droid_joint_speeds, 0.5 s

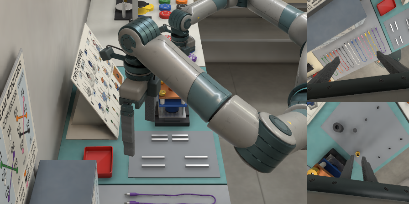R joints 96 42 -97 106 -87 86 95, 589 -213 870, 0 0 -100, -52 -86 0, 26. L joints 162 64 -134 87 -65 116 -163, 452 560 1212, 0 0 -100, 0 -100 0, 128. Torso joints 608. Base. Camera 105 1450 1979, 27 -77 -58, -94 -34 1

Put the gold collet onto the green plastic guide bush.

[-0.04, 0.00, -0.01, 0.00, -0.04, -0.03, 0.00, 0.80, 0.00, 0.00, 0.00, 0.00, 0.00, 0.00, 0.00, 0.00, 0.001, 0.000, 0.000, 0.000]
